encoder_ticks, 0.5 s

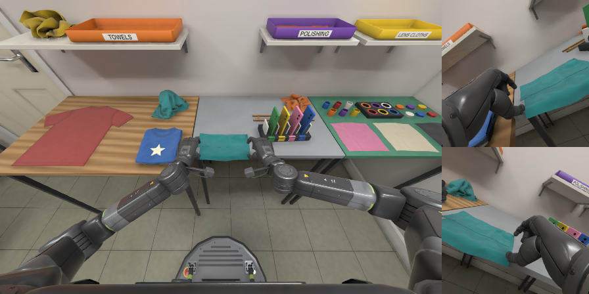R joints 51 51 -82 120 -21 -56 102, 501 -124 63, 54 27 -80, 83 0 56, 27, tips 15 18 124, 15 76 126, 6 44 74, -10 40 66, -21 39 60. L joints 25 33 -51 120 -21 -62 68, 501 95 64, 56 -14 -82, -82 0 -57, 28, tips 15 -18 124, 15 -76 126, 6 -44 74, -10 -41 66, -22 -39 59. Torso joints 261. Base. Head 0 47. Camera 104 -1 565, 63 0 -78, 0 -100 0
2634,2628,1114,3419,1814,1408,3206,27,15,18,124,15,76,126,6,44,74,-10,40,66,-21,39,60,2337,2421,1473,3414,1812,1347,2826,28,15,-18,124,15,-76,126,6,-44,74,-10,-41,66,-22,-39,59,261,0,0,2048,2047,2584

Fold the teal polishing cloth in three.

2492,2600,1110,3329,1476,1421,3375,28,15,18,124,15,76,126,6,44,73,-10,40,66,-21,39,60,2204,2401,1472,3328,1486,1491,3004,28,15,-18,124,15,-76,125,6,-44,73,-10,-41,65,-21,-39,59,261,0,0,2048,2047,2584
